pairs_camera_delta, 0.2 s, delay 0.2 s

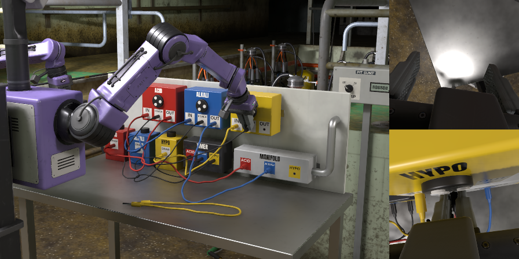R 180 -16 1863, 30 69 66, 85 12 -51, 11. L -466 -75 1982, 14 94 30, 55 18 -81, 94. Base. Camera 610, 0 -98 -22

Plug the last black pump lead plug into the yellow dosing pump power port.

R: position x=-1 y=-1 z=+0 rotation rx=+0.0 ry=-0.1 rz=+0.0 grip=+11 | L: position x=-1 y=+0 z=+0 | base forward=+0 left=+0 turn_left=-0.1
